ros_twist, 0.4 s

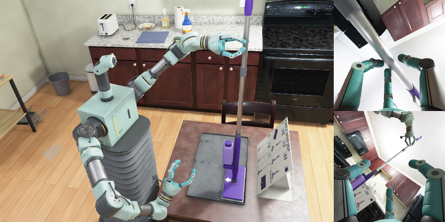R 491 -95 1124, 21 76 62, 69 -56 45, 96, tips 0 -56 146, 48 28 146, -48 28 147. L 671 185 1647, 100 0 7, -1 100 3, 33, tips 0 30 146, 11 -16 143, -17 -15 144. Base. Camera 941 -944 2166, -41 69 -59, 89 46 -8

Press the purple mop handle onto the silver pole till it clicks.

right_twist: {linear: {x: 0.001, y: 0.000, z: 0.000}, angular: {x: 0.00, y: 0.00, z: 0.00}}
right_gripper: {position: 0.096}
right_thumb: {thumb_x: 0.000, thumb_y: 0.000, thumb_z: 0.000}
right_index: {index_x: 0.000, index_y: 0.000, index_z: 0.000}
right_middle: {middle_x: 0.000, middle_y: 0.000, middle_z: 0.000}
left_twist: {linear: {x: -0.057, y: 0.000, z: -0.003}, angular: {x: 0.00, y: 0.00, z: 0.00}}
left_gripper: {position: 0.065}
left_thumb: {thumb_x: 0.000, thumb_y: 0.003, thumb_z: 0.002}
left_index: {index_x: 0.022, index_y: 0.002, index_z: 0.004}
left_middle: {middle_x: -0.015, middle_y: -0.002, middle_z: 0.003}
cmd_vel: {linear: {x: 0.000, y: 0.000}, angular: {z: 0.000}}
